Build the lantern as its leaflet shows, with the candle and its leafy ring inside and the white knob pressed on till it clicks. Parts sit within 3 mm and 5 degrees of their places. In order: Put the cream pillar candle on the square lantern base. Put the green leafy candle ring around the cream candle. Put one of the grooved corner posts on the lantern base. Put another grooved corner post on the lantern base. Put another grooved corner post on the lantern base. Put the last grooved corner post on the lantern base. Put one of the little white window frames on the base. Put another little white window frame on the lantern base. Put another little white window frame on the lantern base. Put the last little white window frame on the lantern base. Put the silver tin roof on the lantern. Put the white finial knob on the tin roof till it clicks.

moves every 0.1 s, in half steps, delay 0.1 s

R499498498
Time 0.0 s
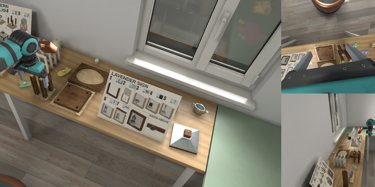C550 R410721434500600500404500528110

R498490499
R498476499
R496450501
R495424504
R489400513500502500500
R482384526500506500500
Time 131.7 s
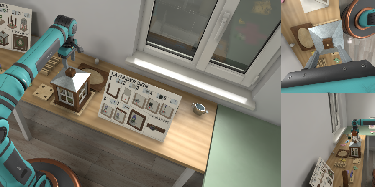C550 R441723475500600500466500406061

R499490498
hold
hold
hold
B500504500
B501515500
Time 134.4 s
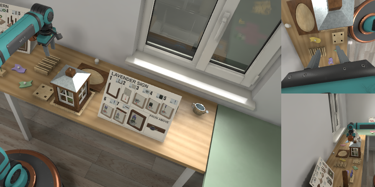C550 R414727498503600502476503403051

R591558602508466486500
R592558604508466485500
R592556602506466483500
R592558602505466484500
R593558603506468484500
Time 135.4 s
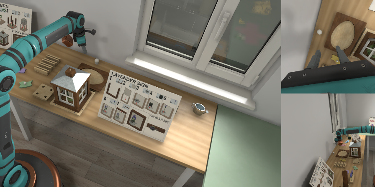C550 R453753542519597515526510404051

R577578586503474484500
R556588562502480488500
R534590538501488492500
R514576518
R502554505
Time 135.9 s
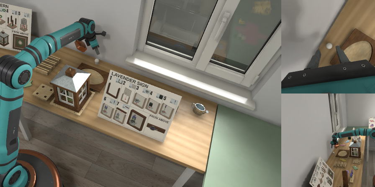C550 R468770559525595520544507410051

R498530499501498498500
hold
hold
hold
hold
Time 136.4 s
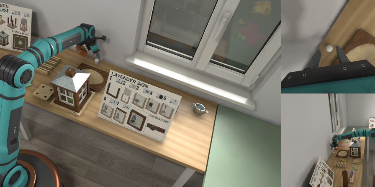C550 R468778560526594521545507411051

hold
hold
R498496499
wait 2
R497514501
R498532504
R497550505
R500556504
R499556502
R498554499
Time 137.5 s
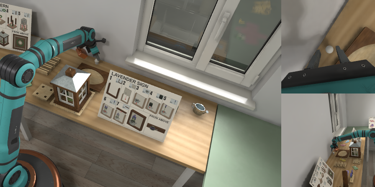C550 R468785561526594521545507411051

R498550499
R498540499
R498526499
hold
hold
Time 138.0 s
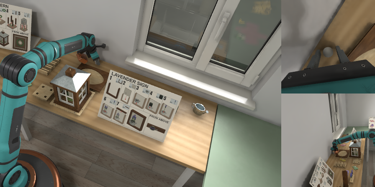C550 R468796561526594521545507411051

hold
R499496497500500500460
R499496497500500500460
R499496497500500500460
R498498499500500500469
hold
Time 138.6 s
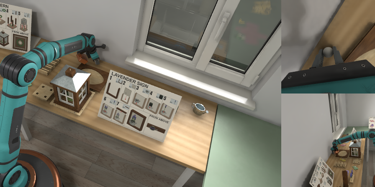C550 R468796561526594521545507411030

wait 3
R498480499
R498458499
R499422497
R498392495
R495368484500502500500
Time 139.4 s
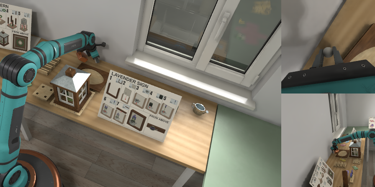C550 R468790561526594521545507411029

R489354468500504500500
R481356439500506500500
R474368413500508500500
R465388390500510500500
R459404375500512500500
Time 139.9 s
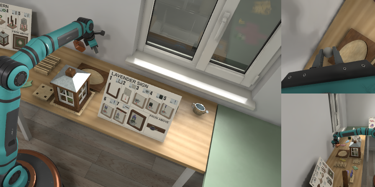C550 R465759550526594520542508410029

R457418366500512500500
R456422364500512500500
R457424361497514501500
R456424360497514501500
R458424361497514501500
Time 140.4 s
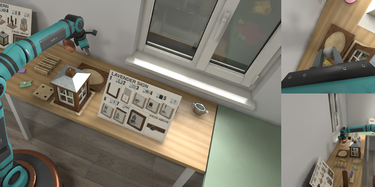C550 R457743525528594518535508406029

R457424360500514500500
R457422360500514500500
R456424361498512499500
R459430370498512499500
R462440383498510499500
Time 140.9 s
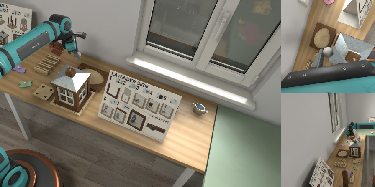C550 R447726492530594515524508403029

R472472405498510500500
R479504430
R488530459500504500500
R494538480
R497528493
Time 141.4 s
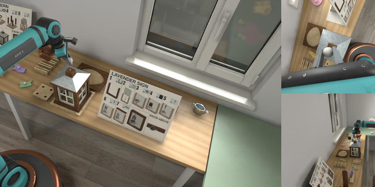C550 R442724476531594513519507402029

hold
hold
hold
hold
R498506498
R498514498
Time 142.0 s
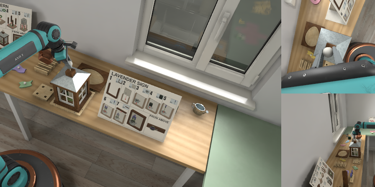C550 R442727476531594513519507402029

R498518498
R498516500
R498514500
R500512498
hold
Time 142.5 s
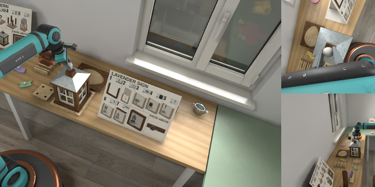C550 R442730476531594513519507402029

hold
hold
R498498500
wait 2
R498504498
R498510498
R498514498
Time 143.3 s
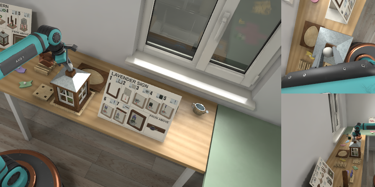C550 R442731476531594513519507402029

R498514498
R498516498
R498522498
hold
hold
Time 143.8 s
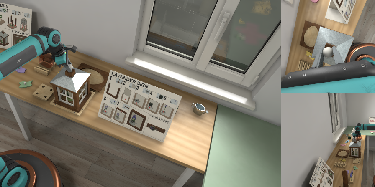C550 R442733476531594514519508402029

hold
R500512498
R500504498
R500498498
R498492498
R498490498
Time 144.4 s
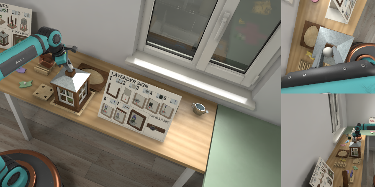C550 R442733476531594514519508402029

R498490498
hold
hold
hold
R498502498
R498506498
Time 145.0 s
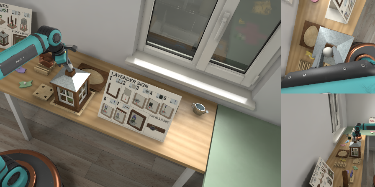C550 R442732476531594513519507402029

R498506498
hold
hold
R500502498496500499500
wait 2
R498502498498500500523
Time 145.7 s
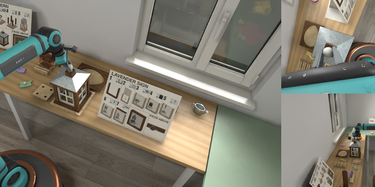C550 R442733476531594514519508402029

hold
hold
hold
hold
hold
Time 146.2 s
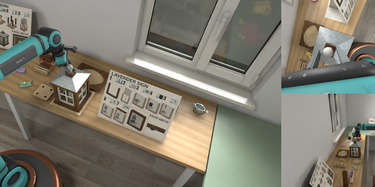C550 R442734476531594513519508402052

R498484498
R498470498
R498446498
R497428493
R486416477
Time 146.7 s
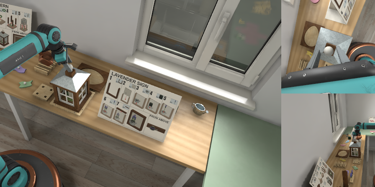C550 R442726476531594513519507402052

R475414461500500500540
R464428444500500500540
R461446439500500500540
R467464449500500500526
R475476462
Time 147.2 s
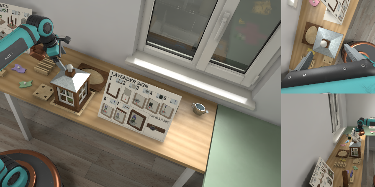C550 R436713467531594513519508402110

hold
R494494491
hold
hold
hold
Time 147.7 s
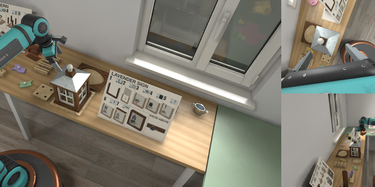C550 R434711463530594513519507402110

hold
hold
hold
hold
hold
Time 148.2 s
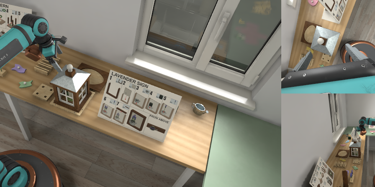C550 R434711463530594513519507402110

done
